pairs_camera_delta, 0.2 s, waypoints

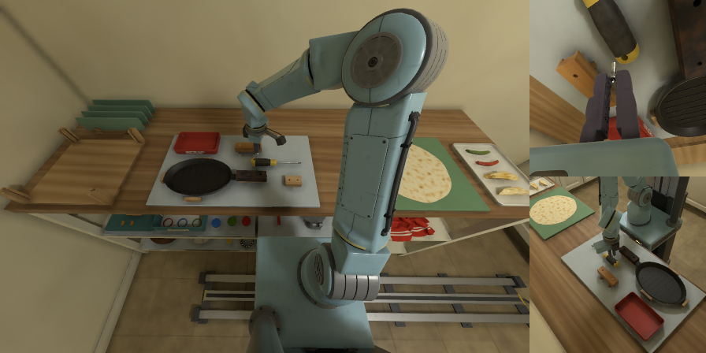R -28 -103 652, -1 55 83, -27 80 -53, 8. Camera 589, 0 -55 -83

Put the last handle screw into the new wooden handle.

position x=-4 y=-14 z=+9 rotation rx=+0.0 ry=+13.6 rz=+20.4 grip=-7
